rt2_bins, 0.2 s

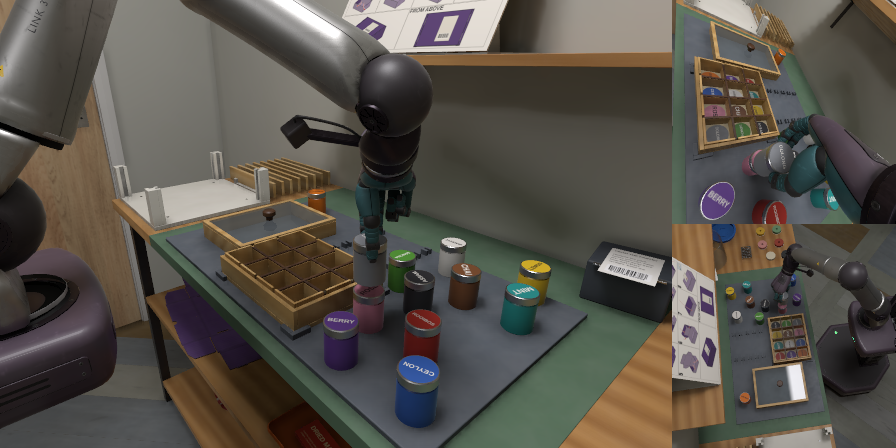R 470 -168 154, 1 0 -100, 69 72 0, 41, tips 15 17 124, 24 73 125, 6 71 125, -10 42 56, -22 42 51. Base. Camera 93 -549 394, 59 72 -37, 77 -64 -1

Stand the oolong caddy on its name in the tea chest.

0 108 161 125 127 129 125 186 128 128 128 128 128 128 128 128 128 128 128 128 128 128 128 128 128 128
